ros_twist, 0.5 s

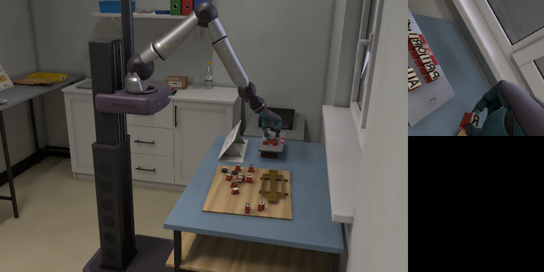R 630 65 131, 8 -20 -98, 93 37 0, 6, tips 15 32 124, 15 62 125, 6 45 63, -10 43 56, -22 42 51. Base. Camera 751 -1660 750, -22 91 -34, 97 24 1

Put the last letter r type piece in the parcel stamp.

twist: {linear: {x: -0.053, y: 0.218, z: -0.008}, angular: {x: 0.00, y: -0.01, z: -0.55}}
gripper: {position: 0.000}
thumb: {thumb_x: 0.000, thumb_y: 0.000, thumb_z: 0.000}
index: {index_x: 0.000, index_y: 0.000, index_z: 0.000}
middle: {middle_x: 0.000, middle_y: 0.000, middle_z: 0.000}
ring: {ring_x: 0.000, ring_y: 0.000, ring_z: 0.000}
little: {little_x: 0.000, little_y: 0.000, little_z: 0.000}
cmd_vel: {linear: {x: 0.000, y: 0.000}, angular: {z: 0.000}}
